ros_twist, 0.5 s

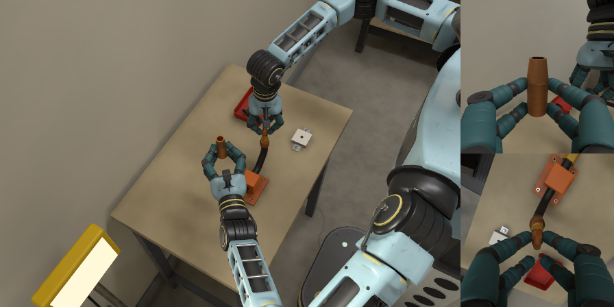R 465 -22 983, 0 0 -100, 86 50 0, 10, tips 18 -13 131, 19 13 131, -19 11 131, -19 -11 131. L 499 141 1048, 64 -77 0, -77 -64 0, 19, tips 18 18 130, 19 -17 130, -19 -18 130, -19 18 130. Base. Camera 162 584 1904, 31 -44 -84, -86 -50 -6

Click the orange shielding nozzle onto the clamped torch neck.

right_twist: {linear: {x: -0.035, y: 0.000, z: 0.000}, angular: {x: 0.02, y: 0.00, z: -1.90}}
right_gripper: {position: 0.000}
right_thumb: {thumb_x: -0.001, thumb_y: 0.049, thumb_z: -0.029}
right_index: {index_x: 0.000, index_y: -0.071, index_z: -0.051}
right_middle: {middle_x: 0.000, middle_y: -0.069, middle_z: -0.050}
right_ring: {ring_x: 0.000, ring_y: 0.071, ring_z: -0.050}
left_twist: {linear: {x: 0.000, y: 0.000, z: 0.000}, angular: {x: 0.00, y: 0.00, z: 0.00}}
left_gripper: {position: 0.004}
left_thumb: {thumb_x: 0.000, thumb_y: 0.000, thumb_z: 0.000}
left_index: {index_x: 0.000, index_y: 0.000, index_z: 0.000}
left_middle: {middle_x: 0.000, middle_y: 0.000, middle_z: 0.000}
left_ring: {ring_x: 0.000, ring_y: 0.000, ring_z: 0.000}
cmd_vel: {linear: {x: 0.000, y: 0.000}, angular: {z: 0.000}}
